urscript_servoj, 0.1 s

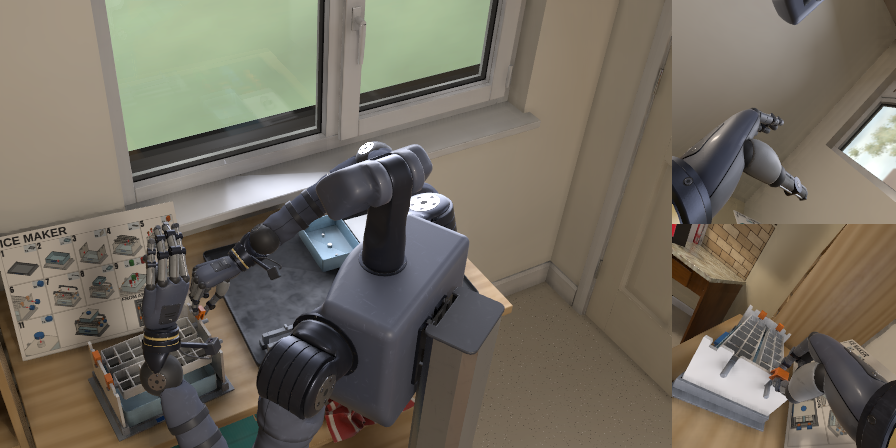R joints 74 45 -111 94 10 7 62, 538 -69 150, 19 40 -90, 42 80 44, 2, tips 16 34 124, 17 57 125, 7 45 63, -10 43 56, -22 42 50. L joints 1 14 7 138 -26 30 51, 392 167 589, 73 -49 47, 56 4 -83, 96, tips 15 12 123, 21 -106 124, 4 -106 125, -13 -107 122, -28 -104 102. Torso joints 814. Base. Camera -402 930 1532, 39 -66 -64, -85 -53 3
servoj([1.2958, 0.7810, -1.9344, 1.6449, 0.1806, 0.1292, 1.0745]) # right
rq_move(250) # right
set_thumb([0.016, 0.034, 0.124]) # right
set_index([0.017, 0.057, 0.125]) # right
set_middle([0.007, 0.045, 0.063]) # right
set_ring([-0.010, 0.043, 0.056]) # right
set_little([-0.022, 0.042, 0.050]) # right
servoj([0.0210, 0.2492, 0.1177, 2.4047, -0.4518, 0.5277, 0.8869]) # left
rq_move(0) # left
set_thumb([0.015, 0.012, 0.123]) # left
set_index([0.021, -0.106, 0.124]) # left
set_middle([0.004, -0.106, 0.125]) # left
set_ring([-0.013, -0.107, 0.122]) # left
set_little([-0.028, -0.104, 0.102]) # left
set_torso([0.814])
set_base([0.000, 0.000, 0.0000])

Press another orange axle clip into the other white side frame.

servoj([1.2961, 0.7663, -1.9330, 1.6358, 0.1837, 0.1239, 1.0770]) # right
rq_move(255) # right
set_thumb([0.017, 0.048, 0.119]) # right
set_index([0.019, 0.043, 0.120]) # right
set_little([-0.021, 0.042, 0.050]) # right
